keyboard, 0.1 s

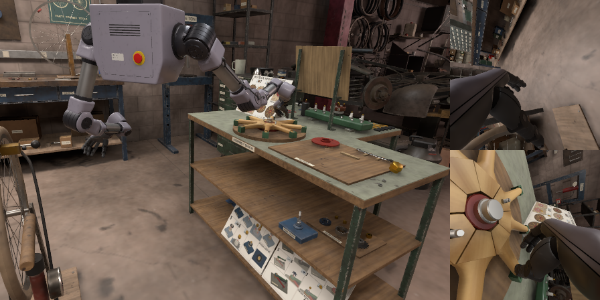R 360 347 1633, 50 80 34, -54 -2 84, 35, tips 15 22 124, 23 71 125, 5 71 125, -11 40 65, -27 38 59. L -674 565 1443, -18 85 -49, 84 -12 -52, 96, tips 15 12 123, 26 -105 124, 5 -106 125, -16 -106 122, -40 -102 103. Base. Camera 1232, 1 33 94, 100 -4 0

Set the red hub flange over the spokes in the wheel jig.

R> r7 s1 x1
